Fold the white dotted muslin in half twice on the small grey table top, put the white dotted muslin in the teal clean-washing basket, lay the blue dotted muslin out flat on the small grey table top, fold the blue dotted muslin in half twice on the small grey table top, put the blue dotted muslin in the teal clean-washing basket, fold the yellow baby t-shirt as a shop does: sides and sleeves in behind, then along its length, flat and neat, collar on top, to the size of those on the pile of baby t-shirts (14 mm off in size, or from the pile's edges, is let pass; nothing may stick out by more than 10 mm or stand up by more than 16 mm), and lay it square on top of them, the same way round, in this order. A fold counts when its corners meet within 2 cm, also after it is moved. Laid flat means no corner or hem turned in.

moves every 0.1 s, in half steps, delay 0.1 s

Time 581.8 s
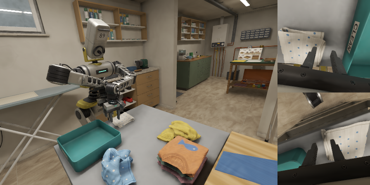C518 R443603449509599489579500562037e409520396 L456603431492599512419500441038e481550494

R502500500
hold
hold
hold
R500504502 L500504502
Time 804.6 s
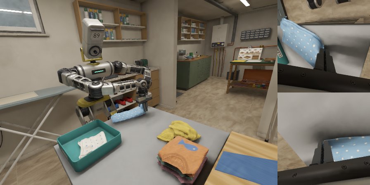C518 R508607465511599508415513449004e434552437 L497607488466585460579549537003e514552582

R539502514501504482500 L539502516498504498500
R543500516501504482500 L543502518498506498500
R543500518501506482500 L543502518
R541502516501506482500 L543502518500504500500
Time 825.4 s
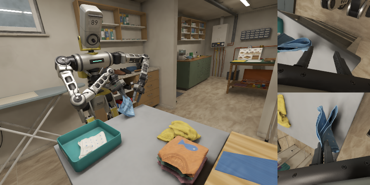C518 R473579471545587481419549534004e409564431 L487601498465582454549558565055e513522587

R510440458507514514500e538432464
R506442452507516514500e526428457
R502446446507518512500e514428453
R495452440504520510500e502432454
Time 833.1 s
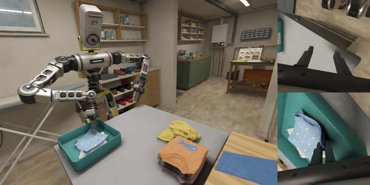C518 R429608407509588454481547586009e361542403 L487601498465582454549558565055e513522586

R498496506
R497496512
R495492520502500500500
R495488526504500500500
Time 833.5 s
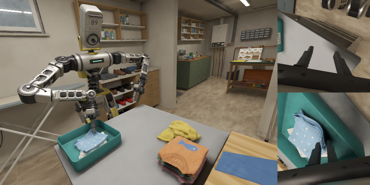C518 R429607409509588454481547586016e361542403 L487601498465582454549558565055e513522586

R495482524508500502503
R495478520514502503510
R495474512518504501500
R494470506518506501510
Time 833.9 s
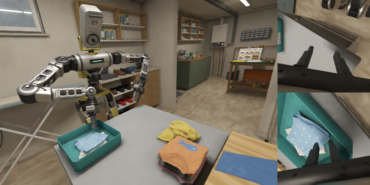C518 R428603414508592462482538591026e360540402 L487601498465582454549558565055e513522586

R494468502518510499500
R494470500520510499509
R494472498520510499500
R496472496518510499505
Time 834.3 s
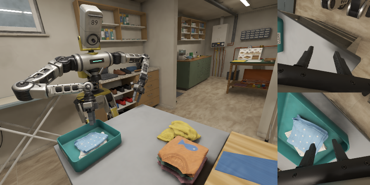C518 R427597415507596474488527596045e356536402 L487601498465582454549558565055e513522586

R498478496514510497500
R498484498510506498500
R498492498506504500500
hold
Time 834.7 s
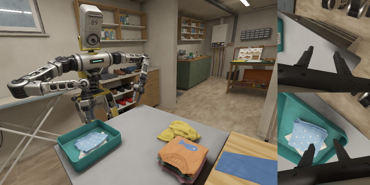C518 R426592414507598483494518598050e354533401 L487601498465582454549558565055e513522586

hold
hold
R497500488502504502495
R493500472504508502485
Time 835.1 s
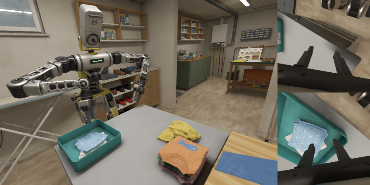C518 R426592414506598483495517598050e354533401 L487601498465582454549558565055e513522586

R490502458506514502500
R490504448508520502489
R489506442510522504500
R487510440510524504490
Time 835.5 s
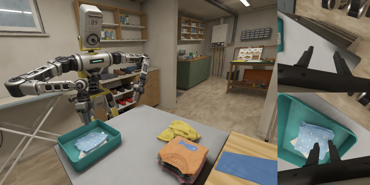C518 R424593404503599488506512599024e351532402 L487601498465582454549558565055e513522586

R485514441508524502500e492492500
R483518443508524502494e494494500
R484524445508524500500e496496500
R486530451508524500494e498506502
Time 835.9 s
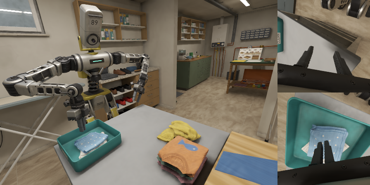C518 R420596392500600495524505597006e349530402 L487601498465582454549558565055e513522586

R486536459506522500500e500508502
R487542469504516500500
R487538483502508500500
R488530499
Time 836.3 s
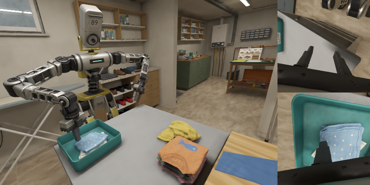C518 R417604383500600500537501593000e350533402 L487601498465582454549558565055e513522586

R488518509
R486508511
R486504511
R486504511
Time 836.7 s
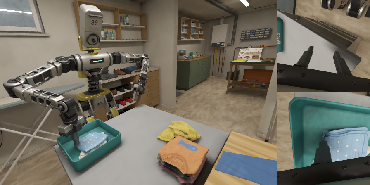C518 R414608385500600499538501593000e347533403 L487601498465582454549558565055e513522586

R486506511
R486508509
R486510509
R488510509
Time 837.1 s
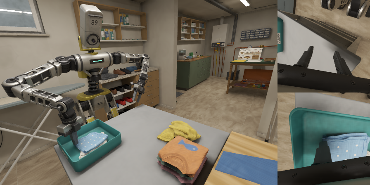C518 R412609387500600499537501593000e345532404 L487601498465582454549558565055e513522586

R492512506
R496514502
R498514500
R498510500
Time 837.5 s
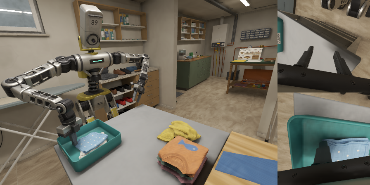C518 R410612388500600499538501593000e344533404 L487601498465582454549558565055e513522586

hold
R498504500
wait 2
R498492500
R498476502
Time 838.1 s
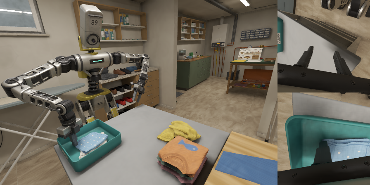C518 R410612388500600500537500593000e344533404 L487601498465582454549558565055e513522586

R498460502
R498448506500502498514
R495444514500504498500
R491444522500506498530
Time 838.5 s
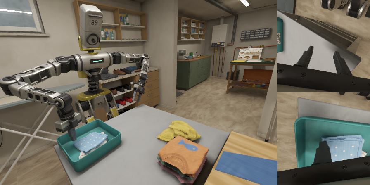C518 R409602390501600499539500592000e341529405 L487601498465582454549558565055e513522586

R489446530498508496500
R489450534498510496540
R492452536498512496540
R494454540500512496540
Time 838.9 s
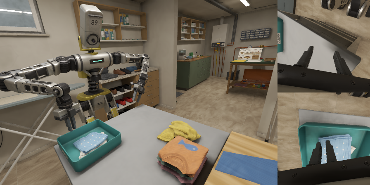C518 R407589398504600497547501589052e335524407 L487601498465582454549558565055e513522586

R498460544500514496522
R500468544500514498517
R502476538500512498500
R501482528500510498500
